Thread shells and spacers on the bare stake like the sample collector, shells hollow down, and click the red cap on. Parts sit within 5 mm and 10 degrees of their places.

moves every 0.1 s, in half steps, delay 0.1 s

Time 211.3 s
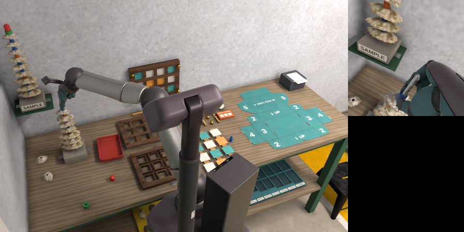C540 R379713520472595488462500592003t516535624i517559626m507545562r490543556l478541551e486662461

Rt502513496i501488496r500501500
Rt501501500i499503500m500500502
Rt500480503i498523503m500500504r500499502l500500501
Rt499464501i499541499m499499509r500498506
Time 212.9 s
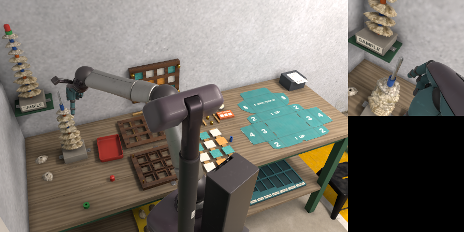C540 R392711514475596488456500590057t515497624i515594626m506544574r490541566l478539560e497655454

R506554367505480489500t500510496i500489489e525482459
R477570372505480489500t500511490i501488484
R452582385505480489500t500512483i501491484
R434592404505480489500t501509495i500501503r500500499
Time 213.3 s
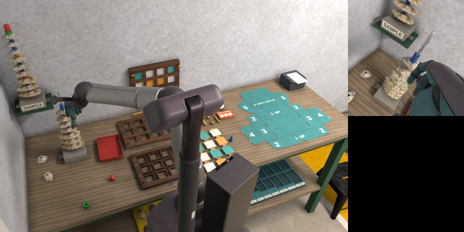C540 R391720494482598489447500585035t516511615i516579611m506544574r490541566l478539560e499653449

R417598425504480491500t499501496i500499497
R404604450506480492500t499500499i500499498
R396604475506480492500t500503497i501494494m500500499r500500499l501500499
R393604500508480493500t500501496i500500497m500500501r500500501l501500500
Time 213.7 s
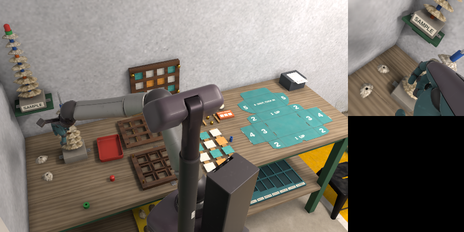C540 R377736485488599490438500579031t515515611i516578609m506544574r490540566l479539559e486659453

R392602520508480493500t500501500i500499499m500499500r500499500
R395602540508480493500t500504499i500496498m500500498r500500498l500500498
R397600554508480493500t501500498i500501500m500500501r501500500l500500501
R403598565508480493500t501499497m500500501r500500501l500500501
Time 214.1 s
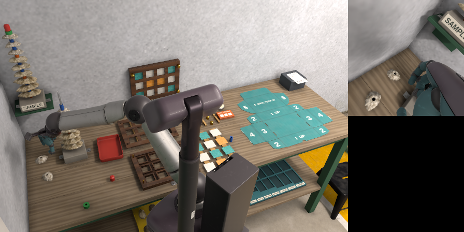C540 R360752489494600493430501572026t516518609i516575607m506544573r490540565l479539558e468672460

R408598573508480493500
R416600579509480496500
R425602579509480496500
R437598572508482497500
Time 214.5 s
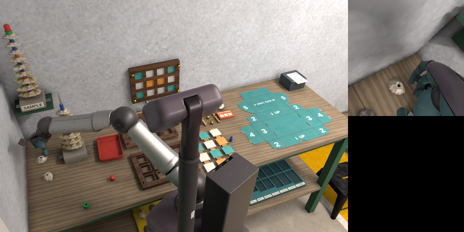C540 R346767500499600497423501564030t516515607i516578608m506543574r490540566l479539560e454692468

R455590558506486496500
R473574540505490498500
R486558524
R496540513
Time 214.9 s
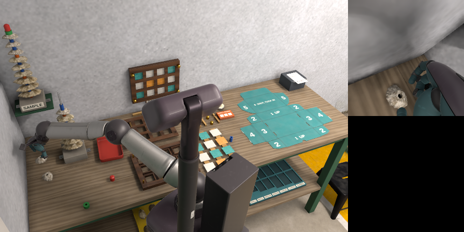C540 R340780508501600499419501558030t516515607i516578608m506543574r490540566l479539560e448708471

R499522506
hold
hold
hold
